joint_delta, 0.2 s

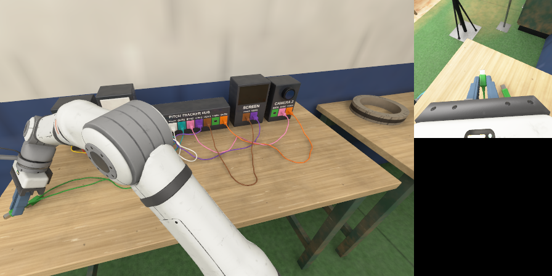R joints -47 37 78 43 65 -98, 403 568 63, -37 51 -78, 81 59 0, 15. Torso joints 335. Base. Head -12 38. Camera 9 134 529, 77 -16 -61, -20 -98 0

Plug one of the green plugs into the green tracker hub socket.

R527459540501493511485 B500500500 E500500
